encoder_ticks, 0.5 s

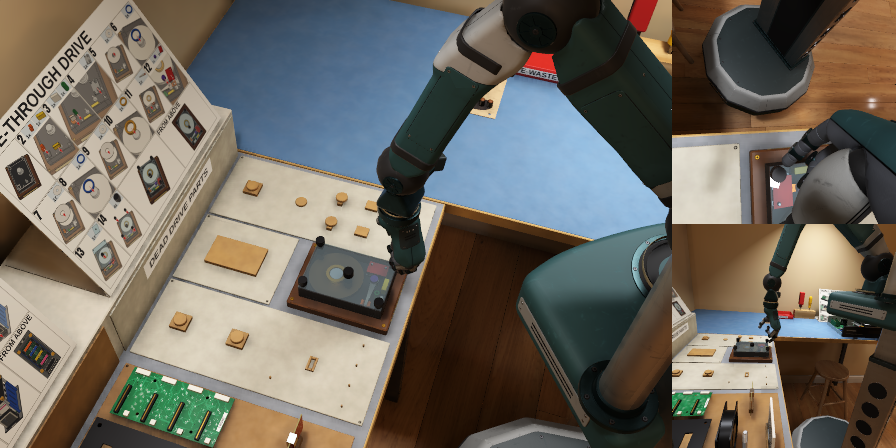R joints -45 42 120 18 -144, 381 273 85, 60 9 -80, -79 -11 -60, 48, tips 15 4 124, 16 90 126, 7 44 74. Torso joints 740. Base. Camera -340 606 1145, 59 -19 -79, -31 -95 0
1539,2528,3411,2250,415,48,15,4,124,16,90,126,7,44,74,740,0,0,2048

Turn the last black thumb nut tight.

1547,2522,3432,2237,127,48,15,3,124,16,90,126,7,44,73,740,0,0,2048
